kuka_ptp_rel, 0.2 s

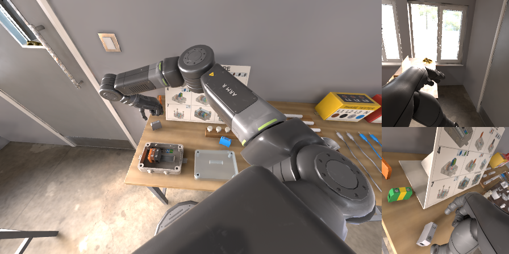R joints 97 7 -112 65 87 -106 150, 528 -122 102, -1 0 -100, -9 -100 0, 43, tips 15 7 124, 16 86 125, 6 43 74, -10 40 66, -21 39 60. L joints 77 122 -30 139 76 -71 102, 295 445 448, 74 -9 -66, -40 -86 -33, 96, tips 15 12 123, 21 -106 124, 4 -106 125, -13 -107 122, -28 -104 102. Torso joints 347. Base. Head -32 50. Camera 60 -39 553, 53 -34 -78, -54 -84 1

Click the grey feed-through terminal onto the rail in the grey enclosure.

R: PTP_REL {A1 -2.82, A2 -0.62, A3 -0.56, A4 -1.05, A5 -1.55, A6 1.78, A7 0.73}
